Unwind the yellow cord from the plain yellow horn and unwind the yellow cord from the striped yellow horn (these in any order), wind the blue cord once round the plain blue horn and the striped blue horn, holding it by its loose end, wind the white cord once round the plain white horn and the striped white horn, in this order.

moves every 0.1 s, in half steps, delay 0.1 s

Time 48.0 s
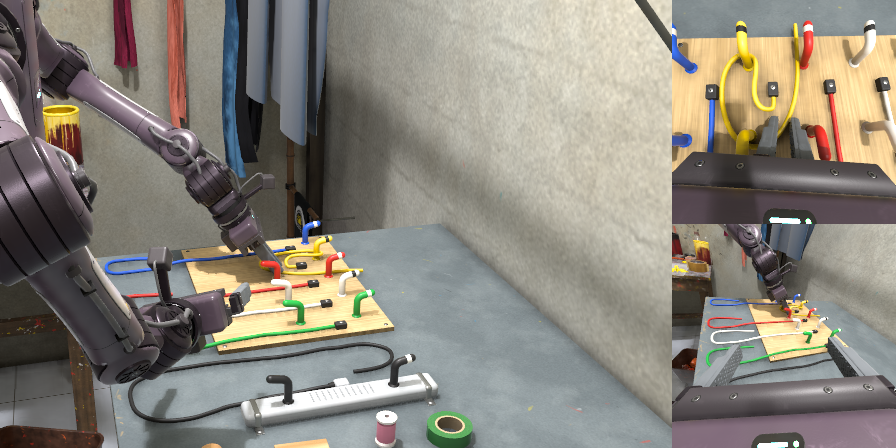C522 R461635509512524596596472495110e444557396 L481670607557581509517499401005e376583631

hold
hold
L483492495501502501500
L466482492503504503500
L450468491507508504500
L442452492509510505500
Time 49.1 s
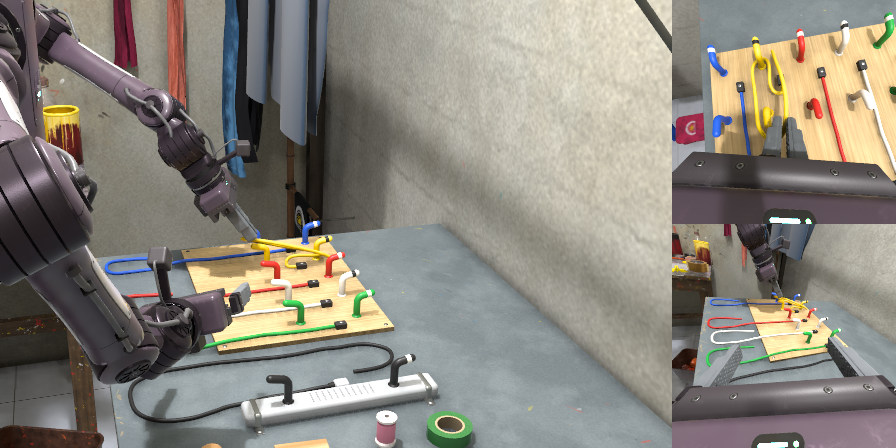C522 R461635509512524596596472495110e444557396 L470651611555582512506511401005e368566639

L564460561510504498500
L577470564510504498500
L581476563511504497500
L584480560510504495500
L586484554510504495500
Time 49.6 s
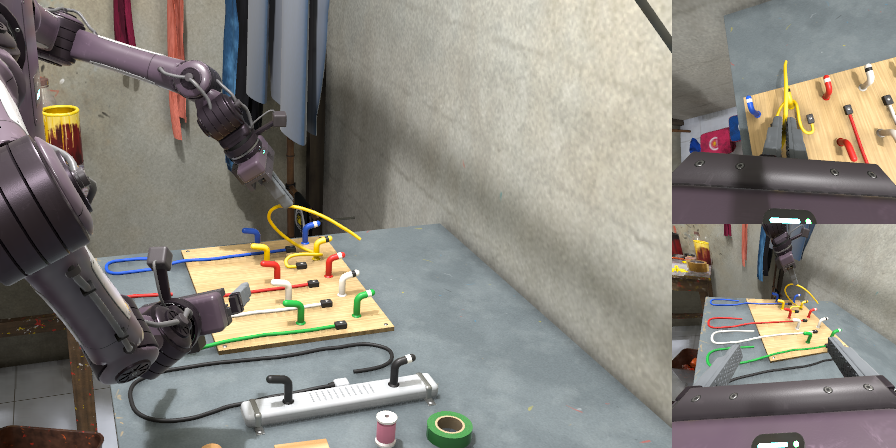C522 R461635509512524596596472495110e444557396 L489642627557580517502520402005e379571637

L593488544510504493500
L600492534511506491500
L601494524511508491500
L602494520510506490500
L602496517511506488500
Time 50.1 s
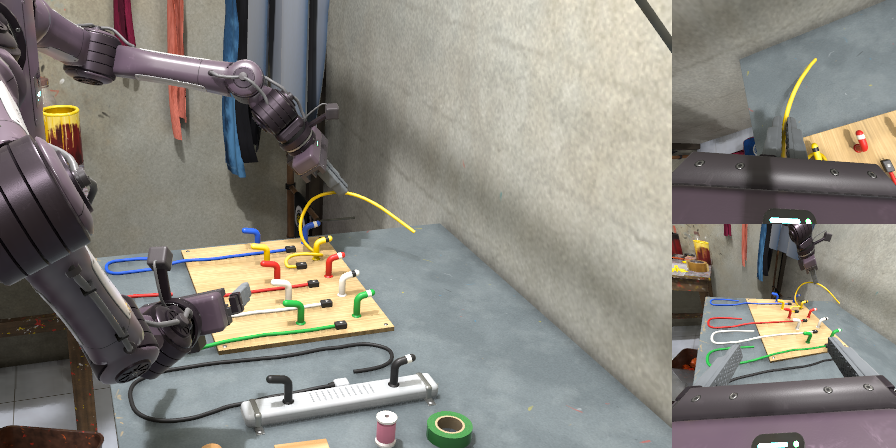C522 R461635509512524596596472495110e444557396 L516640638563575520497528404005e399578630

L601496513511506488500
L586494502510506490500
L572492485505508491500
L555486459501510493500
L539482435497512497500
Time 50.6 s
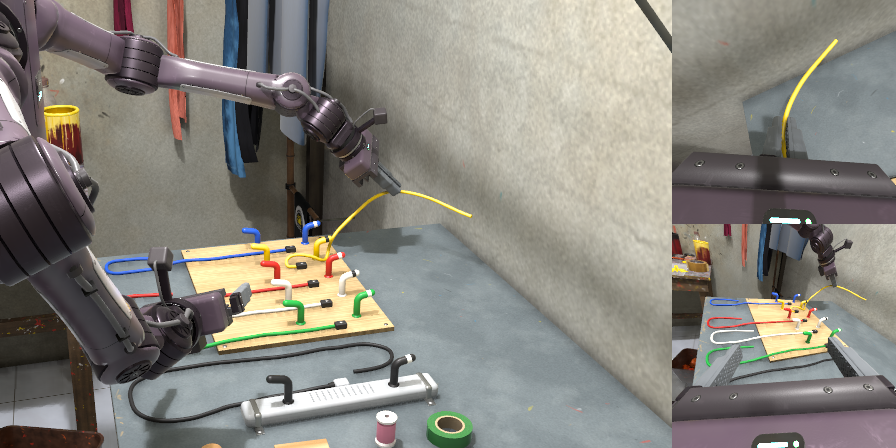C522 R462635509512524596596472495110e444557396 L541639637570569520493535407005e417577620

L527478416494514497500
L516474408494514497500
L498464418494512500500
L477454434494510503500
L453442450494508503500
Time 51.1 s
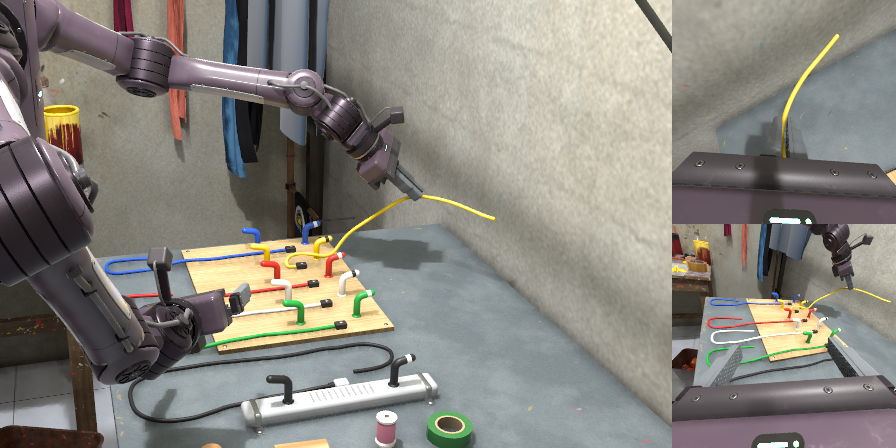C522 R461635509512524596596472495110e444557395 L545632615572569509481531407005e418577620

L435434461494506503500
L426432468496506504500
L421432470494506506500
L417438468494504506500e458490527
L411448468496504507500
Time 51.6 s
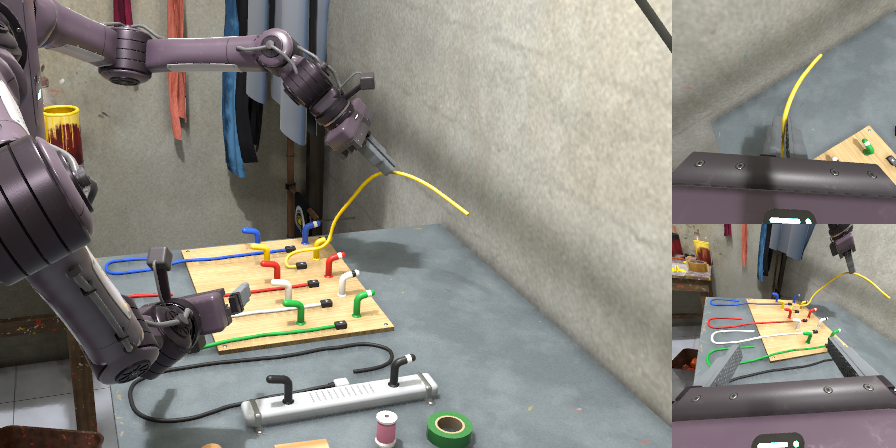C522 R461635509512524596596472495110e444557396 L527615605570572501475526407005e405574629

L406462466496506507500
L400476466496506510500
L397494466497506511500
L394508466496506513500
L396522467496506513500
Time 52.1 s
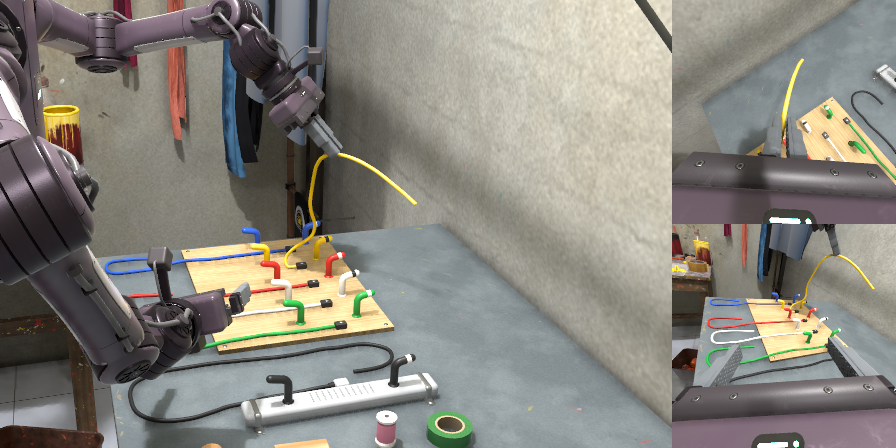C522 R461635509512524596596472495110e444557396 L498609595563578495467520408005e392570636

L399532467499508513500
L403540466499508513500
L406546463496506513500
L410550461496506510500
L413552461499506507500
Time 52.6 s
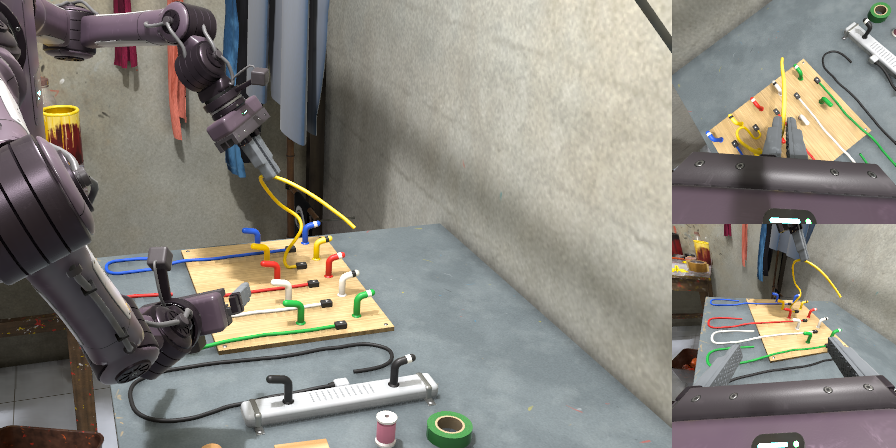C522 R461635509512524596596472495110e444557396 L475619586554583490460515410005e377566639

L418556458499508504500
L422560457499508501500
L427564455500508500500
L431566454500506500500
L436568454499506501500
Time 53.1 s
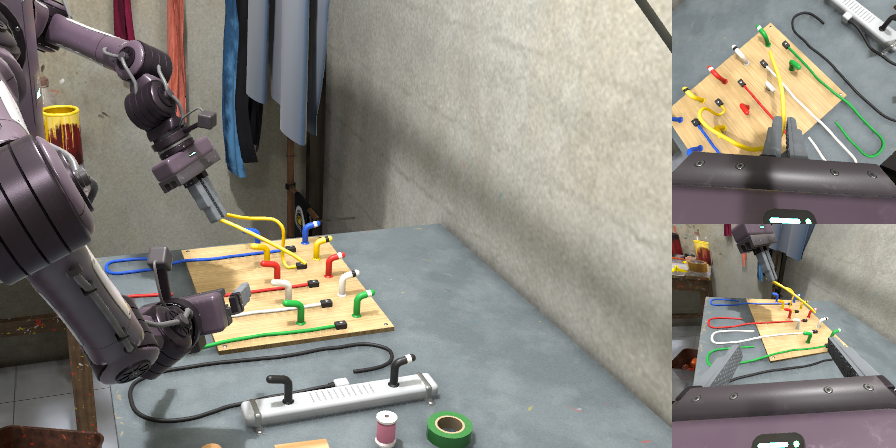C522 R461635509512524596596472495110e444557396 L452638573551585485453513413005e365563639

L441566452497508500500
L448558456497508497500
L457550462498504496500
L462548461497502494500
L462548459497502494500
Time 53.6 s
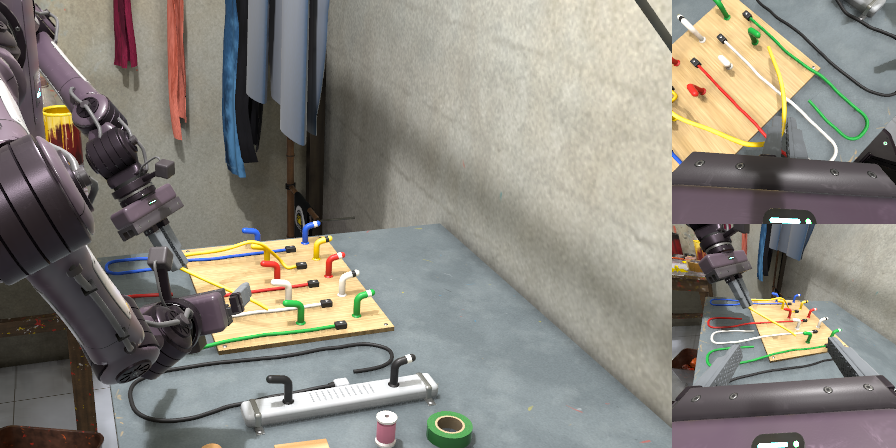C522 R461635509512524596596472495110e444557396 L441653564552584482449513415006e360569636

L462548459498504493500
L465546459498504493500
L469538460497502494500
L472528463494502497500
L477516470
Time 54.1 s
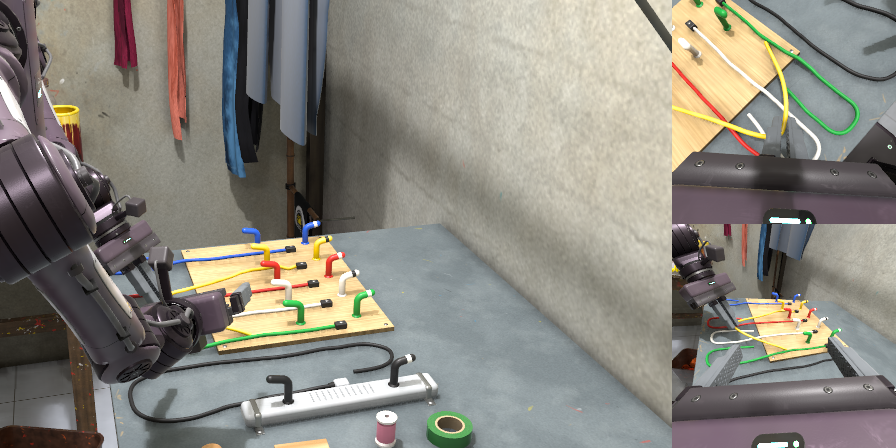C522 R462635510512524596596472495110e444557396 L435665556557580481449517416006e357580631

hold
L478500477
hold
L481498479
L484496493494498506500
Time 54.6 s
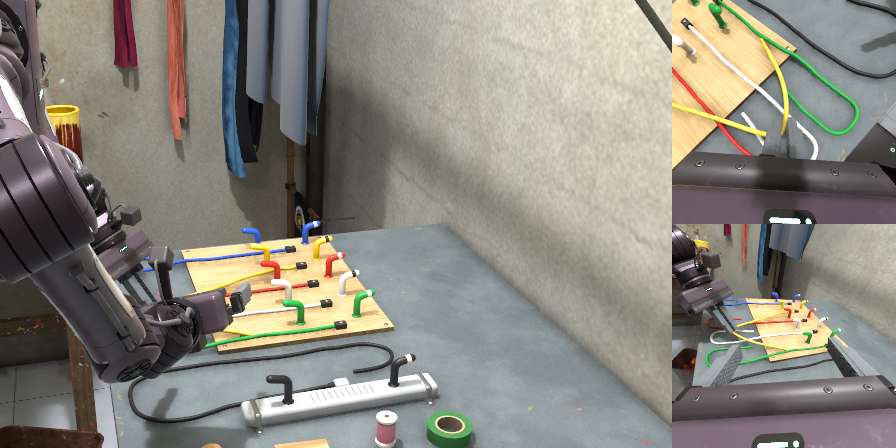C522 R462635510512524596596472495110e444557396 L434666556558579481449517416006e357580630

L489496512493494504500
L500498535493488504500
L511502558494482506500
L520508569496478507500
L523514566496476510500
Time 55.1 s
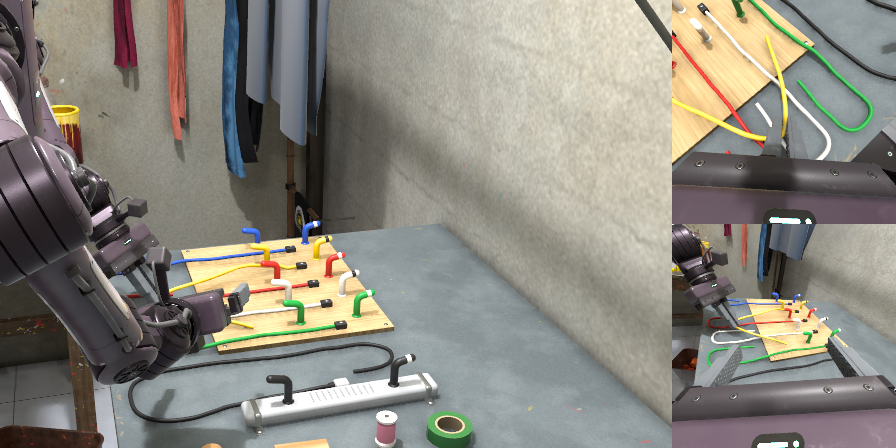C522 R461635509512524596596472495110e444557396 L435666566557580484458512410005e357573634

L520516552499480510500
L514514535499486507519
L505506515
L500500506500498500500
hold
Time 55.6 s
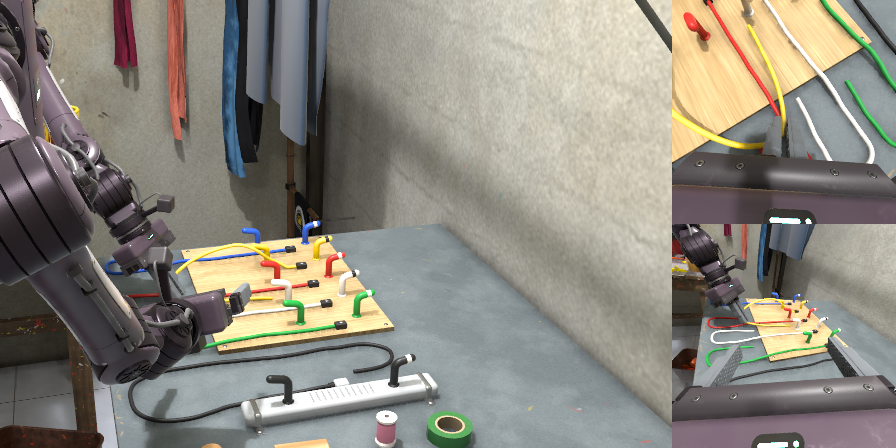C522 R461635509512524596596472495110e444557396 L439669576554584490470508405016e358572635

hold
hold
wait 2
L499482499500498500500
L499464501500494503500
L495448511499490504500
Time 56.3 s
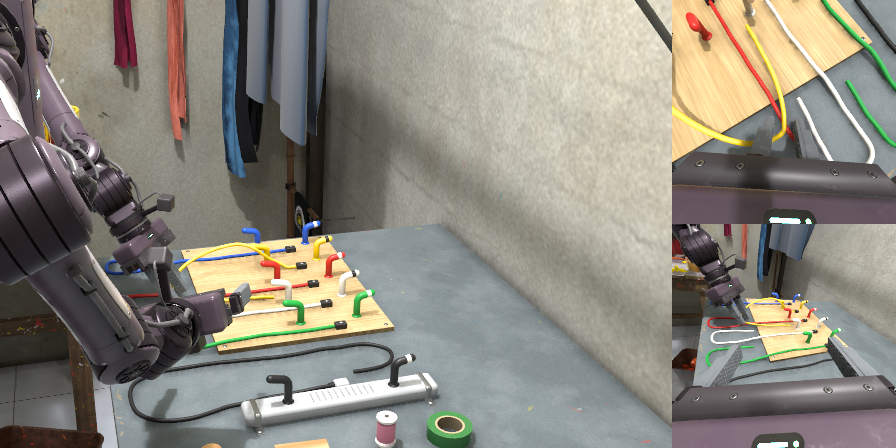C522 R461635509512524596596472495110e444557396 L439666576553584491472508404024e358570636

L489442523497488506500
L485454536496486504500
L480474547494482503500
L471490569497476503500
L461498590497470503500
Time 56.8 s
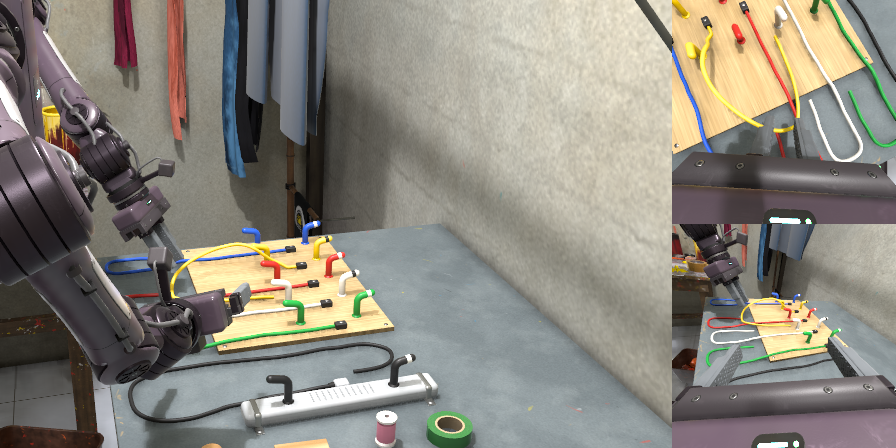C522 R461635509512524596596472495110e444557396 L435656588551586497488504401024e357552640

L456504604496470502500
L453506610496470502500
L455506606497470503500
L462504596499474501500
L471504569499480501500
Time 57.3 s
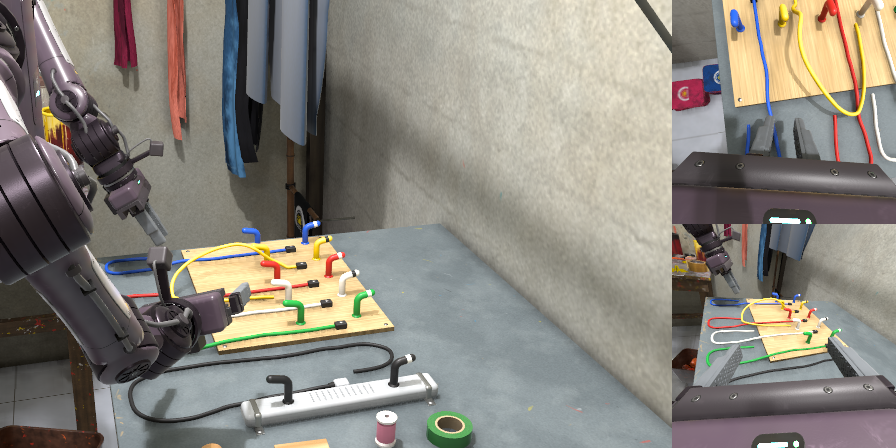C522 R461635509512524596596472495110e444557396 L424657614549587507513501401024e356533640

L480502544499488501500
L489500523500494500500
hold
hold
hold
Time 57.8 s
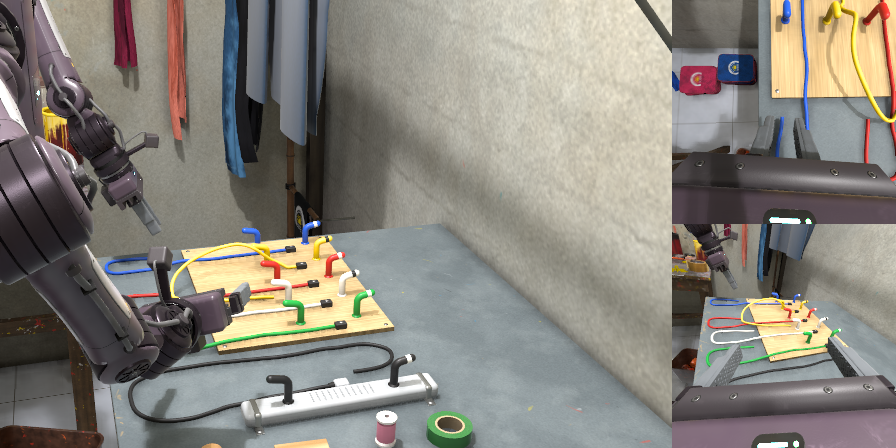C522 R461635509512524596596472495110e444557396 L421658623548587510522500402024e356531639

hold
hold
L498500496
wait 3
L500510500500502500500
L503524500500504500500
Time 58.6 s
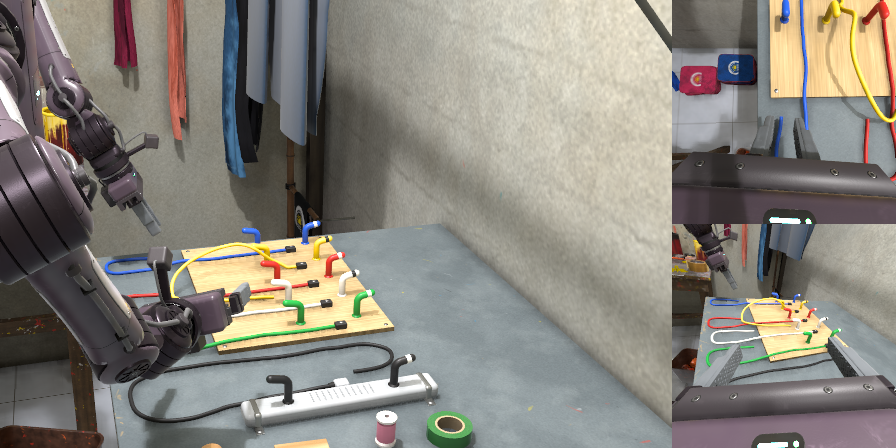C522 R461635509512524596596472495110e444557396 L421658623548587510521500402024e356532639

L503534500500506500500
L503542500500506500500
L501540501
L500536500
L499530499
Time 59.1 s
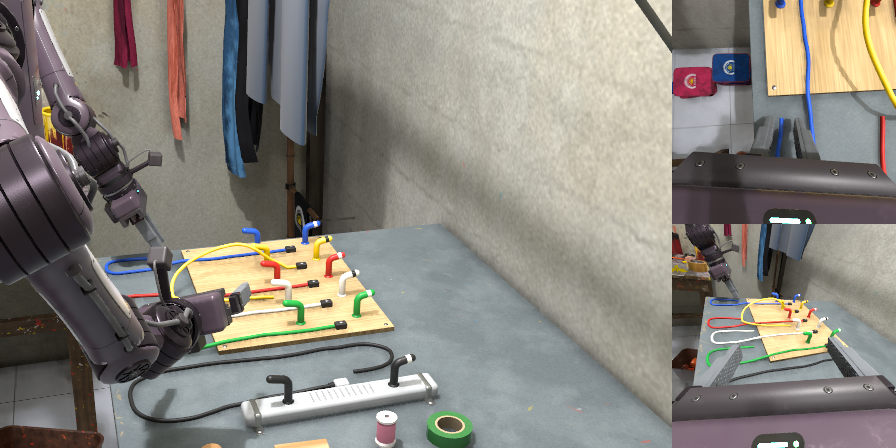C522 R461635510512524596596472495110e444557396 L422668623548587508517500402024e356543640

L497524497
L499514499
hold
L499500499500500500476
hold
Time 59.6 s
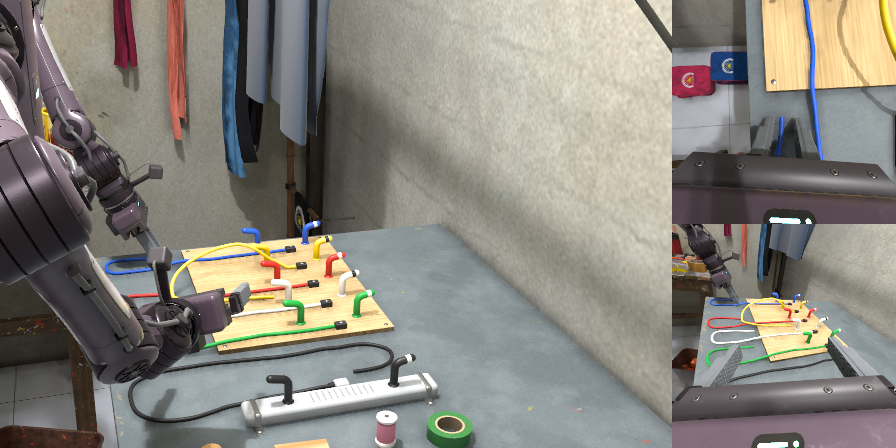C522 R461635509512524596596472495110e444557396 L422673623548587508517500402025e356547640

hold
hold
L499500499
hold
hold
hold
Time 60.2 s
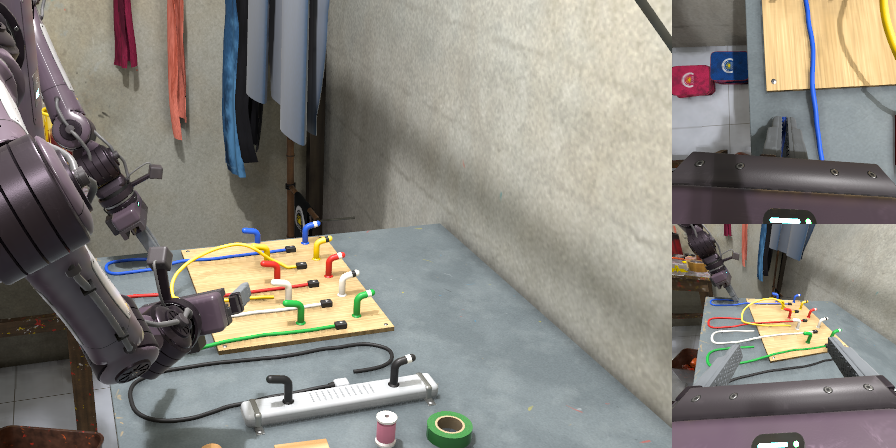C522 R461635509512524596596472495110e444557396 L422673623548587508517500402005e356547640

L511488505500498497500
L524472512500494497500
L543454521501488499500
L560442527501484496500
L575444535501484496500
L586454540503488494500
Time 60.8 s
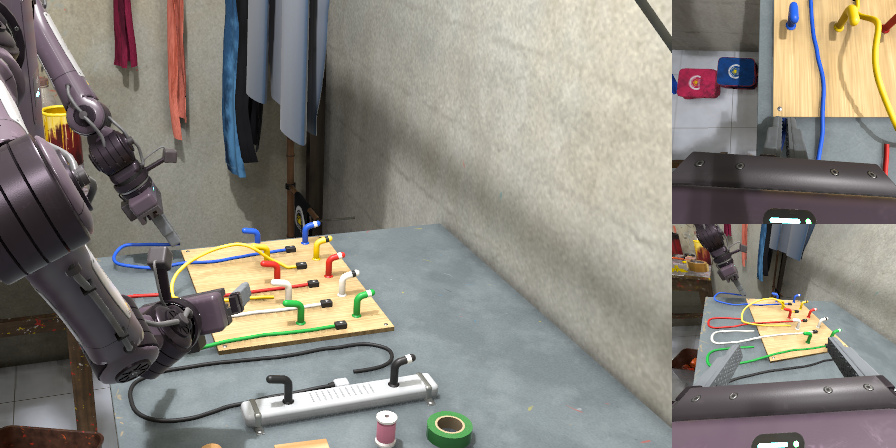C522 R461635509512524596596472495110e444557396 L433663628549586513527500404005e356542640

L593474544503494494500
L595494546501498493500
L596510541501498493500
L596522536503500494500
L597528531504500493500e548588487
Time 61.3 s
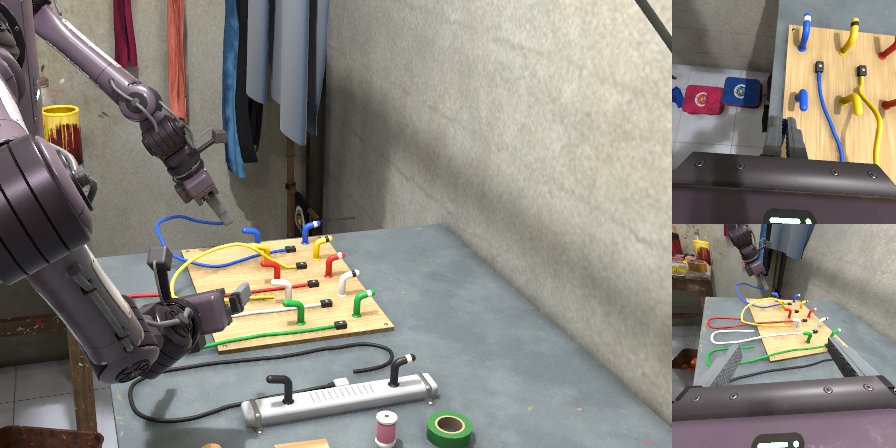C522 R461635510512524596596472495110e444557396 L459660640553583517531499405005e362561639

L596530527
L598520527501500493500
L600510528503500491500
L596504530504500493500
L590500527504502493500
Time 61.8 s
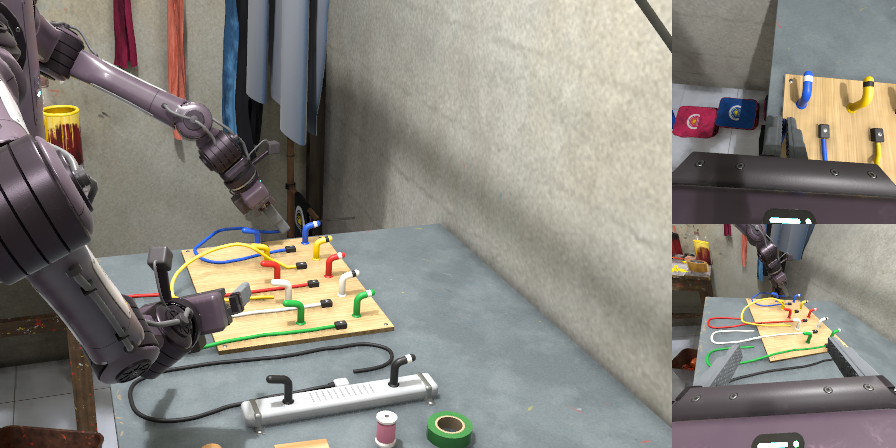C522 R461635510512524596596472495110e444557396 L487666649558579518531499405005e380579633

L580498523504512493500
L568498518504522496500
L563498512504530496500
L558498505506534494500
L547498494506534494500
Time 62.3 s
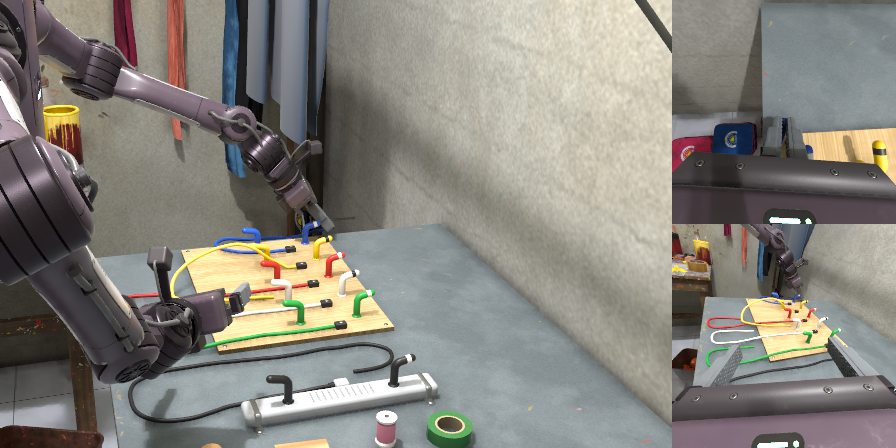C522 R461635509512524596596472495110e444557396 L508667654565576509512502401005e399582627

L532498484507534496500
L519498474507534498500
L513496469506534500500
L507496463504534498500
L500496459504534498500
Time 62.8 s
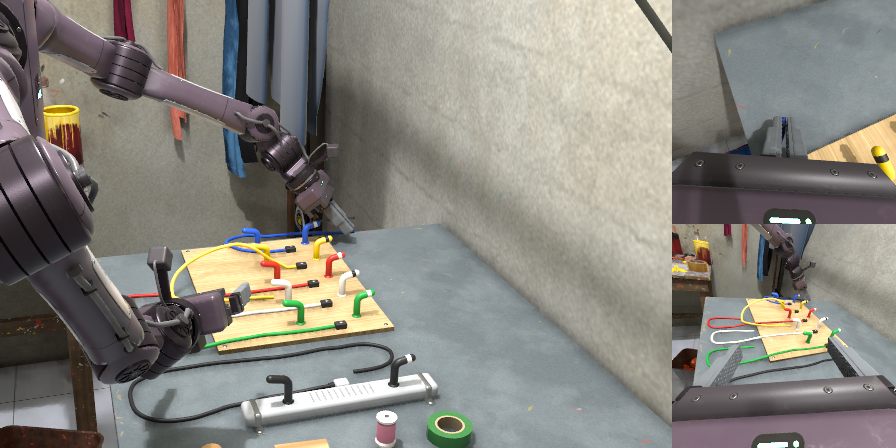C522 R461635509512524596596472495110e444557396 L516667648567574491479507402005e409580624

L492498459506534500500
L485496464506534500500
L471494464507534501500
L455492466509532505500
L433492466510532507500
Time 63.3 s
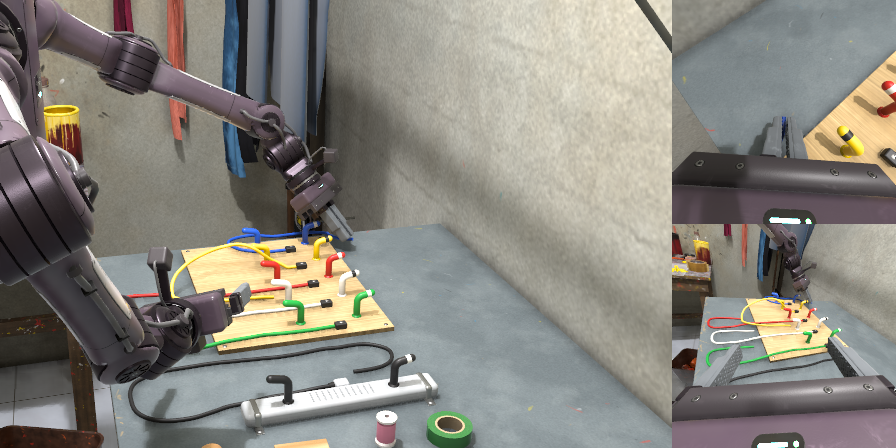C522 R461635509512524596596472495110e444557396 L512666638561575475449513415005e408577626

L420492468510534507500
L407492470509532505500
L403490469510528504500
L396494465511524500500
L393492465511520497500
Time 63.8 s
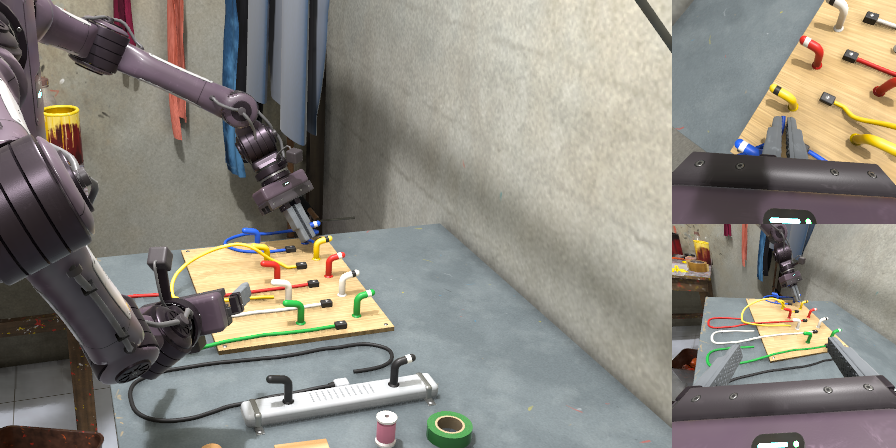C522 R461635509512524596596472495110e444557396 L489664630549581467426519435005e388569637

L394492466511518497500
L397494466511518497500
L404498467507514498500
L411502468506508500500
L410510464504502504500
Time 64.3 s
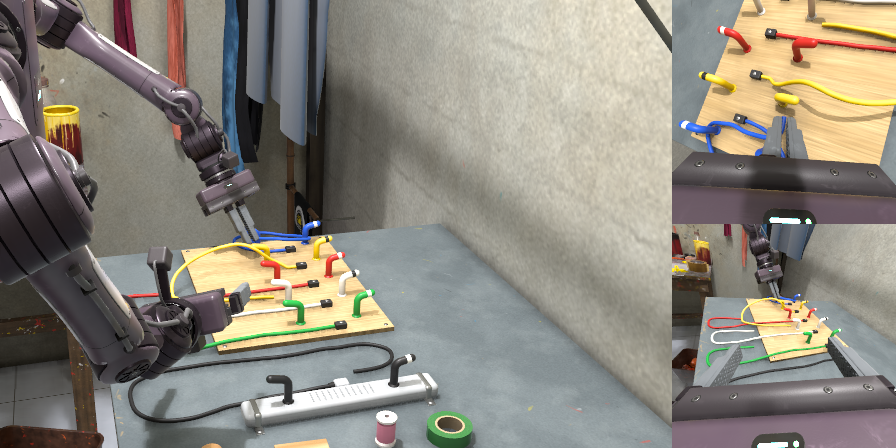C522 R462635510512524596596472495110e444557396 L463663622548582469418528450006e368558641

L411512466
L416512470502498504500
L421514472503498503500
L436512475
L446512479
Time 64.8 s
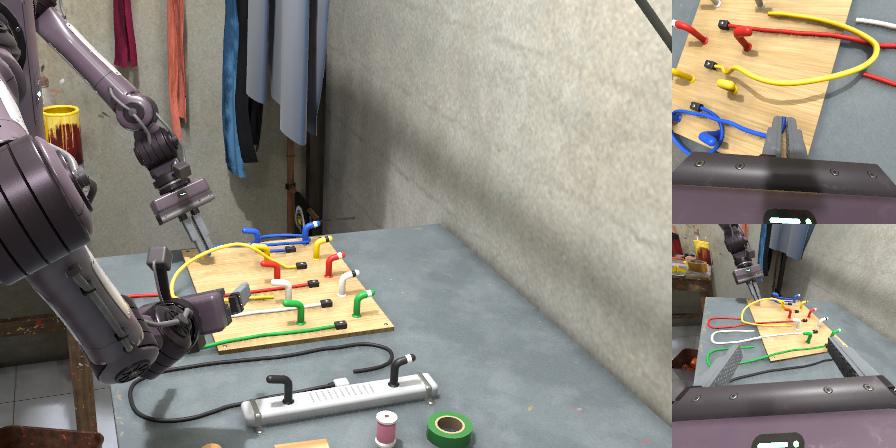C522 R461635510512524596596472495110e444557396 L443666614547584472418529451006e359551640

L461508485
hold
L479504491499498507500
hold
hold
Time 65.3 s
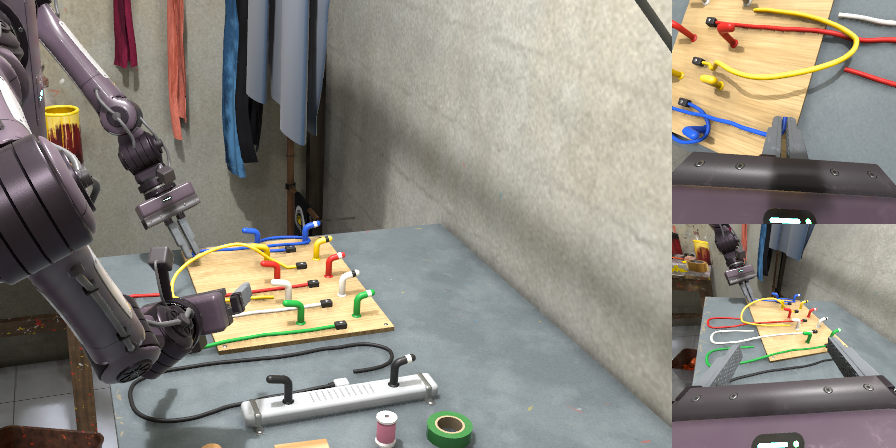C522 R462635510512524596596472495110e444557396 L440667613547584473418530451006e358550640

L489504497497502506500
L499506504499504504500
L512508511500506503500
L525508518501508501500
L526504519503508500500
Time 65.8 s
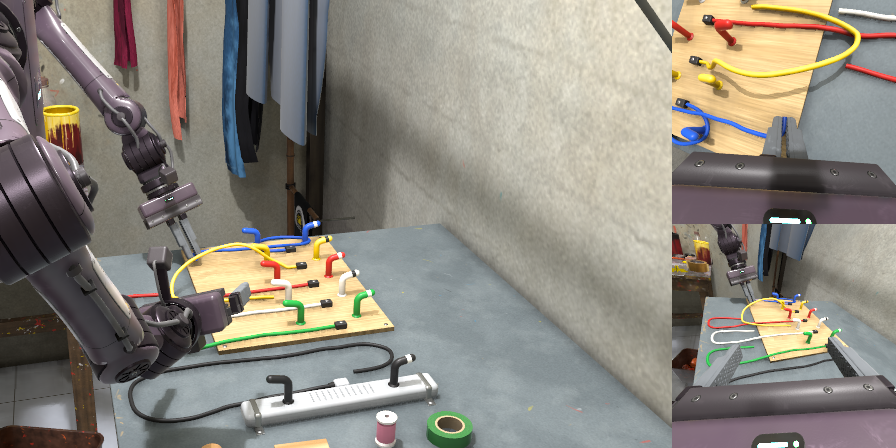C522 R461635509512524596596472495110e444557396 L442668615545585471416529455005e360553641

L526502516501506499517
L516500509501502499500
hold
L499498499
hold
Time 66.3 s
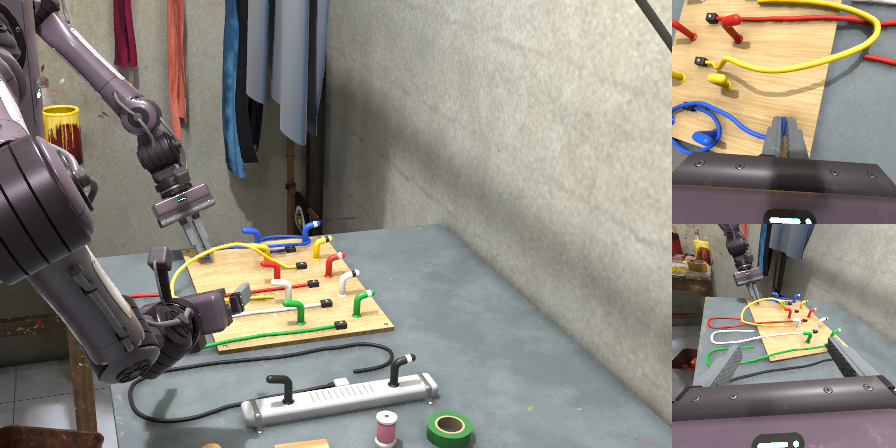C522 R461635510512524596596472495110e444557396 L445669618544585470414530457020e362554641

hold
hold
hold
L497484494499494501500
L494464492494484503500
L493442487490474505500
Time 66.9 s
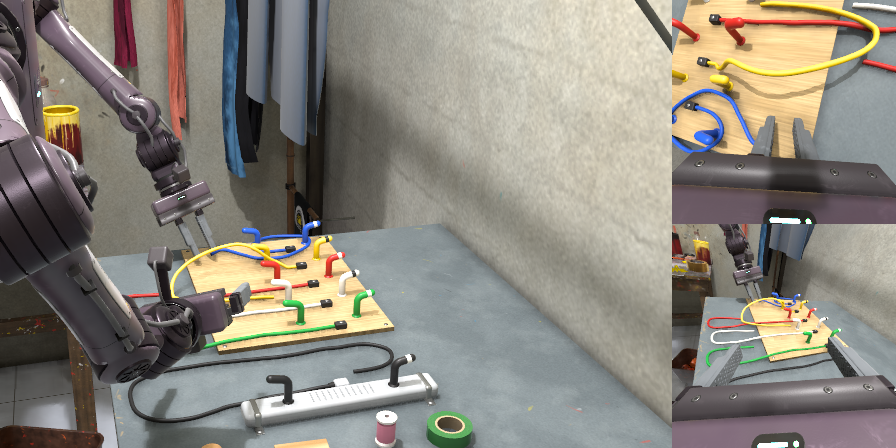C522 R461635510512524596596472495110e444557396 L445665617545585471417528452022e361552641

L490426479489466506500
L489434468490466507500
L493450461490470505504
L498470465492472503500
L499488469493470502500
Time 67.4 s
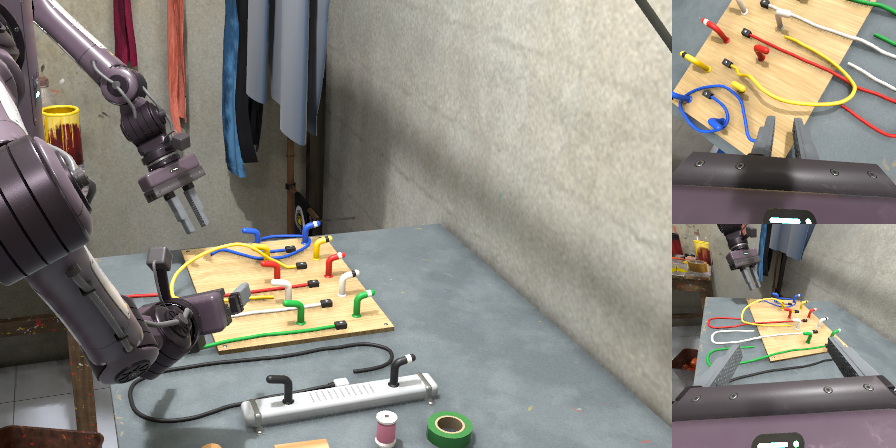C522 R461635509512524596596472495110e444557396 L443650609548584477434518427022e354542640

L499500458492464503500
L500504439492454503500
L501510421492446503500
L502516411490444505500
L503518407489442503500
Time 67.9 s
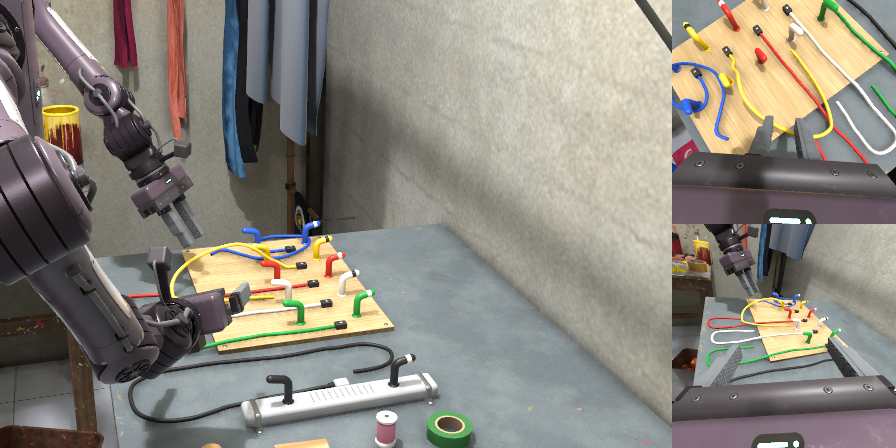C522 R461635509512524596596472495110e444557396 L444653591552585493472509404026e359551640

L503518409490442502500
L501518415492446503500
L499516425493454504500e553594473
L500512445494466503500
L500506465497478500500
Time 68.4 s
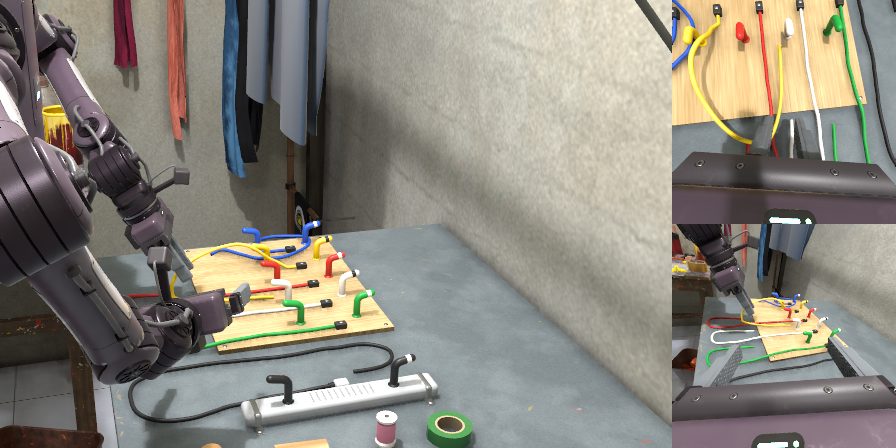C522 R461635509512524596596472495110e444558396 L445657570549587510518501402026e372576635

L497504483497488500500
L498500496
L497500500
hold
hold
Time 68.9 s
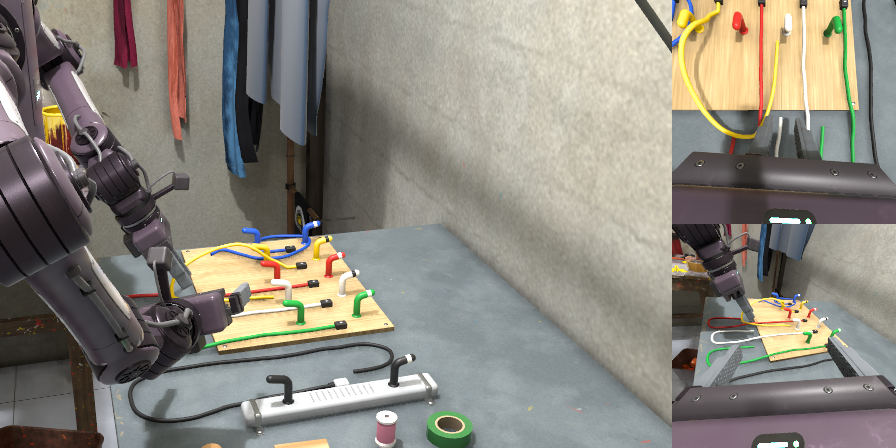C522 R461635509512524596596472495110e444557396 L445658567549587511523499403026e374579634

hold
hold
L496500502
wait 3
L500512500501498499492
L501524501
